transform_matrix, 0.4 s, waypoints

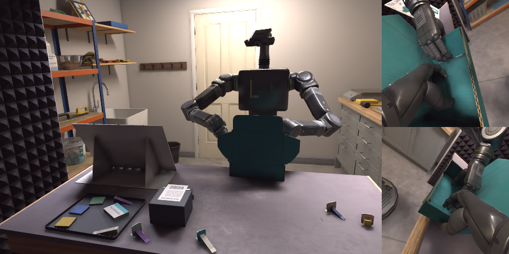R 493 -90 931, 1 0 -100, 5 100 0, 40, tips 15 20 124, 21 74 125, 4 76 125, -13 73 122, -28 74 109. L 514 35 917, 1 0 -100, -36 93 -1, 57, tips 15 -11 124, 24 -83 125, 6 -83 125, -10 -40 66, -21 -39 59. Base. Camera 1679 75 1414, -92 -30 -24, -30 95 -4
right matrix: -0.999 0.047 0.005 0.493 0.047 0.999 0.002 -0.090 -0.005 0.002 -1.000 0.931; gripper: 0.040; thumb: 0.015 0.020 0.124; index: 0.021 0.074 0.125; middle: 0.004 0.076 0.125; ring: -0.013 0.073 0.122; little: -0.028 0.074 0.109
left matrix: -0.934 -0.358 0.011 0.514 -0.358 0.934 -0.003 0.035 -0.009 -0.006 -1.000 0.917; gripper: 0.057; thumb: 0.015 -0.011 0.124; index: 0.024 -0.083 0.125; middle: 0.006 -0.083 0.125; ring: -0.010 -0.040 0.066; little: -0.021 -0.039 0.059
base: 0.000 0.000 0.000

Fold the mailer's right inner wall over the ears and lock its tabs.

right matrix: -0.999 0.047 0.004 0.493 0.047 0.999 0.003 -0.096 -0.003 0.003 -1.000 0.929; gripper: 0.022; thumb: 0.015 0.032 0.123; index: 0.021 0.065 0.124; middle: 0.004 0.071 0.125; ring: -0.013 0.070 0.121; little: -0.028 0.071 0.109
left matrix: -0.934 -0.358 -0.003 0.511 -0.358 0.934 -0.002 0.038 0.003 -0.001 -1.000 0.903; gripper: 0.058; thumb: 0.016 -0.011 0.125; index: 0.024 -0.082 0.126; middle: 0.007 -0.085 0.126
